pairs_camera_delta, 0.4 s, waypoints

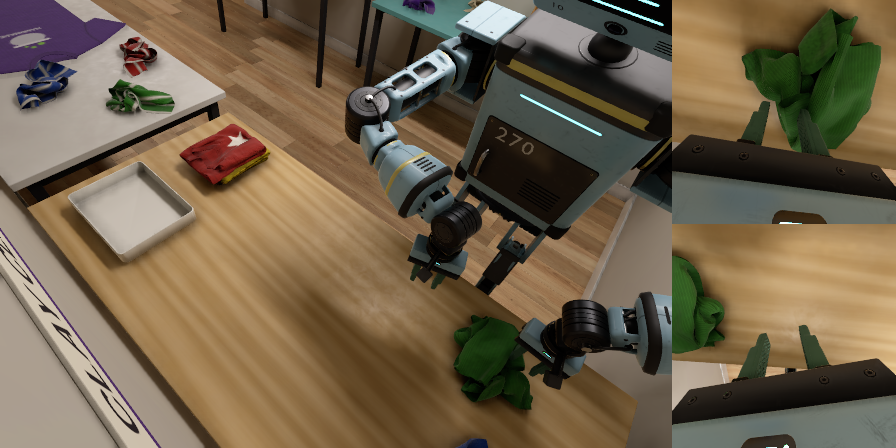R 206 129 840, -9 61 78, -92 -36 17, 40. L 419 308 798, -10 61 78, -72 -59 37, 38. Base. Camera 844, 10 -62 -78

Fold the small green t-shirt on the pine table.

R: position x=+0 y=+0 z=+0 | L: position x=+0 y=+10 z=+10 rotation rx=+0.0 ry=+0.0 rz=-0.1
